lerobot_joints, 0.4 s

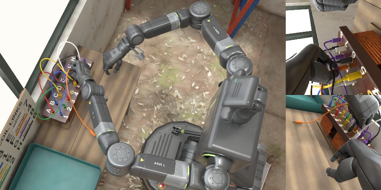R joints 74 51 -81 92 95 -41 -9, 538 -154 96, -4 24 -97, 71 69 14, 8, tips 15 30 124, 15 63 125, 7 43 75, -10 40 66, -22 39 59. L joints 95 11 -107 65 62 -17 -25, 696 -62 167, 79 1 -61, -3 100 -1, 0, tips 13 -38 125, 16 -53 126, 7 -45 63, -10 -43 56, -22 -42 51. Torso joints 257. Base. Camera 341 439 1509, 1 -35 -94, -94 -32 10
{"right_j1.pos": 74.4, "right_j2.pos": 50.6, "right_j3.pos": -80.7, "right_j4.pos": 91.9, "right_j5.pos": 95.3, "right_j6.pos": -40.6, "right_j7.pos": -8.7, "right_grip.pos": 8, "right_thumb_x.pos": 15.2, "right_thumb_y.pos": 30.3, "right_thumb_z.pos": 124.3, "right_index_x.pos": 15.2, "right_index_y.pos": 63.1, "right_index_z.pos": 125.3, "right_middle_x.pos": 6.5, "right_middle_y.pos": 43.5, "right_middle_z.pos": 74.5, "right_ring_x.pos": -10.2, "right_ring_y.pos": 40.0, "right_ring_z.pos": 65.9, "right_little_x.pos": -21.8, "right_little_y.pos": 39.2, "right_little_z.pos": 59.3, "left_j1.pos": 95.0, "left_j2.pos": 10.5, "left_j3.pos": -107.3, "left_j4.pos": 65.0, "left_j5.pos": 62.5, "left_j6.pos": -16.8, "left_j7.pos": -24.8, "left_grip.pos": 0, "left_thumb_x.pos": 13.2, "left_thumb_y.pos": -38.3, "left_thumb_z.pos": 124.5, "left_index_x.pos": 16.2, "left_index_y.pos": -53.3, "left_index_z.pos": 126.1, "left_middle_x.pos": 6.6, "left_middle_y.pos": -44.8, "left_middle_z.pos": 63.2, "left_ring_x.pos": -10.3, "left_ring_y.pos": -43.2, "left_ring_z.pos": 56.3, "left_little_x.pos": -22.3, "left_little_y.pos": -41.8, "left_little_z.pos": 51.4, "t1.pos": 256.5, "forward.pos": 0.0, "left.pos": 0.0, "turn_left.pos": 0.0}

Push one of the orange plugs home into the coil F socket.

{"right_j1.pos": 74.5, "right_j2.pos": 50.5, "right_j3.pos": -80.7, "right_j4.pos": 91.7, "right_j5.pos": 95.4, "right_j6.pos": -40.7, "right_j7.pos": -8.9, "right_grip.pos": 9, "right_thumb_x.pos": 15.2, "right_thumb_y.pos": 29.8, "right_thumb_z.pos": 124.2, "right_index_x.pos": 14.9, "right_index_y.pos": 63.5, "right_index_z.pos": 125.3, "right_middle_x.pos": 6.5, "right_middle_y.pos": 43.3, "right_middle_z.pos": 73.7, "right_ring_x.pos": -10.2, "right_ring_y.pos": 40.1, "right_ring_z.pos": 65.9, "right_little_x.pos": -21.5, "right_little_y.pos": 39.1, "right_little_z.pos": 59.4, "left_j1.pos": 93.9, "left_j2.pos": 10.0, "left_j3.pos": -107.9, "left_j4.pos": 63.8, "left_j5.pos": 62.7, "left_j6.pos": -16.5, "left_j7.pos": -25.3, "left_grip.pos": 0, "left_thumb_x.pos": 17.6, "left_thumb_y.pos": -61.8, "left_thumb_z.pos": 115.0, "left_index_x.pos": 21.4, "left_index_y.pos": -28.7, "left_index_z.pos": 115.0, "left_middle_x.pos": 6.6, "left_middle_y.pos": -44.8, "left_middle_z.pos": 63.1, "left_ring_x.pos": -10.3, "left_ring_y.pos": -43.4, "left_ring_z.pos": 56.0, "left_little_x.pos": -21.7, "left_little_y.pos": -41.6, "left_little_z.pos": 52.1, "t1.pos": 255.8, "forward.pos": 0.0, "left.pos": 0.0, "turn_left.pos": 0.0}
